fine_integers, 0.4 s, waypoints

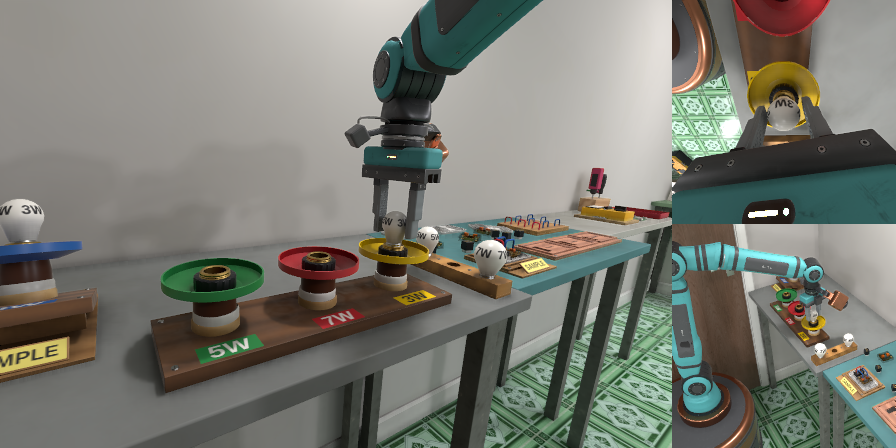R 620 -103 869, 0 0 -100, 96 27 0, 48. Camera 226 237 978, 84 -50 -21, -50 -87 5
62036,-10266,86899,-18928,-25059,67,4842

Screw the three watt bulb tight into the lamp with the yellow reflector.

62088,-10221,86960,-4781,-31047,106,4842
